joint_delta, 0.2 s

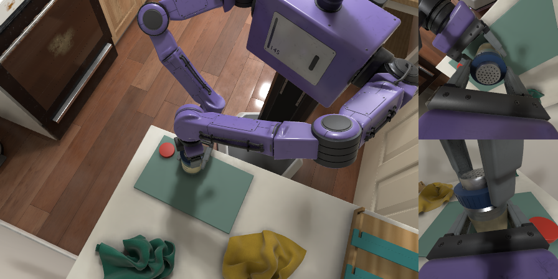R joints 81 33 46 115 -60 83 104, 500 -55 69, 90 40 -18, 40 -92 0, 74. L joints 105 1 63 78 89 81 -163, 494 -57 131, 1 0 -100, 49 87 0, 73. Torso joints 774. Base. Camera 713 191 992, -31 -26 -92, -69 72 3

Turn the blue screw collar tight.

R500500500500499500499487 L500500500499500500500512 B500500500
